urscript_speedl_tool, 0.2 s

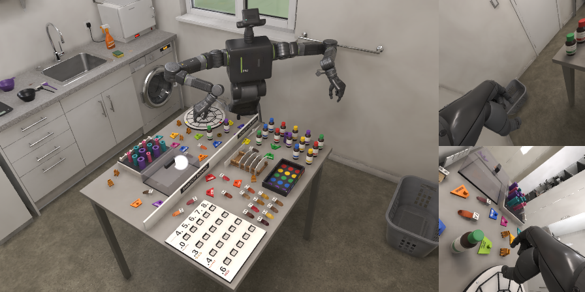R -190 1208 1737, -24 96 17, -81 -11 -58, 28, tips 15 17 124, 15 76 126, 6 44 74, -10 40 65, -21 39 59. L 651 1157 1822, 0 100 0, -61 0 79, 19, tips 15 -23 124, 15 -71 126, 6 -44 74, -10 -40 66, -22 -39 60. Base. Camera 1313, -4 63 77, 100 6 0

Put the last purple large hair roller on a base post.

speedl(in_tool([0.063, -0.115, -0.067, 0.14, 0.12, 0.50]), a=5) # right
rq_move(182) # right
set_thumb([0.000, 0.000, 0.000]) # right
set_index([0.000, 0.000, 0.000]) # right
set_middle([0.000, 0.000, 0.000]) # right
set_ring([0.000, 0.000, 0.000]) # right
set_little([0.000, 0.000, 0.000]) # right
speedl(in_tool([0.000, 0.000, 0.000, 0.00, 0.00, 0.00]), a=5) # left
rq_move(203) # left
set_thumb([0.000, 0.000, 0.000]) # left
set_index([0.000, 0.000, 0.000]) # left
set_middle([0.000, 0.000, 0.000]) # left
set_ring([0.000, 0.000, 0.000]) # left
set_little([0.000, 0.000, 0.000]) # left
set_base([0.000, 0.000, 0.00])
